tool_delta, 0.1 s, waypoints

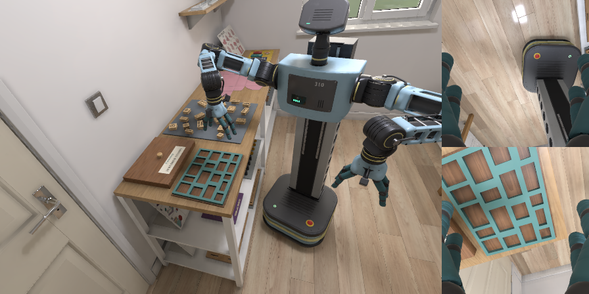R -75 552 778, 1 100 -1, 79 -1 -61, 112, tips 19 -66 131, 19 66 131, -19 66 131, -19 -66 131. L 359 596 450, 0 100 0, -80 0 60, 112, tips 19 66 131, 19 -66 131, -19 -66 131, -19 66 131. Base. Camera 777, -8 64 77, 99 12 0

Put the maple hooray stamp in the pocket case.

R500469495501501501500t500500500i500500500m500500500r500500500 L500499501500500500500 B500500500
